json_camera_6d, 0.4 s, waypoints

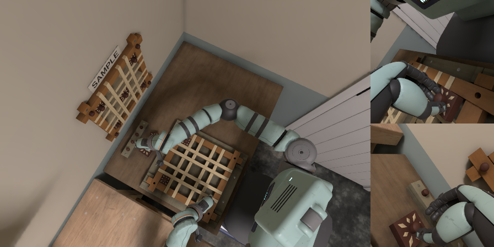R -183 108 1041, -5 27 96, -97 -23 2, 24, tips 13 21 105, 18 57 105, 3 58 106. L 85 330 959, 3 25 97, -77 62 -14, 11, tips 12 -26 105, 18 -51 106, 3 -49 105. Base. Camera 1091, 0 -28 -96
{"right": {"position": [-0.183, 0.108, 1.041], "rotation": [-0.230, 0.933, -0.276, -0.972, -0.234, 0.018], "gripper": 0.024, "thumb": [0.013, 0.021, 0.105], "index": [0.018, 0.057, 0.105], "middle": [0.003, 0.058, 0.106]}, "left": {"position": [0.085, 0.330, 0.959], "rotation": [0.639, 0.739, -0.213, -0.769, 0.625, -0.137], "gripper": 0.011, "thumb": [0.012, -0.026, 0.105], "index": [0.018, -0.051, 0.106], "middle": [0.003, -0.049, 0.105]}, "base": [0.000, 0.000, 0.000]}

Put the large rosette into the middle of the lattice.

{"right": {"position": [-0.183, 0.110, 1.049], "rotation": [-0.230, 0.933, -0.276, -0.972, -0.234, 0.018], "gripper": 0.024, "thumb": [0.013, 0.021, 0.105], "index": [0.018, 0.057, 0.105], "middle": [0.003, 0.058, 0.106]}, "left": {"position": [0.086, 0.330, 0.961], "rotation": [0.649, 0.731, -0.211, -0.760, 0.634, -0.139], "gripper": 0.000, "thumb": [0.013, -0.030, 0.104], "index": [0.018, -0.048, 0.105], "middle": [0.003, -0.048, 0.105]}, "base": [0.000, 0.000, 0.000]}
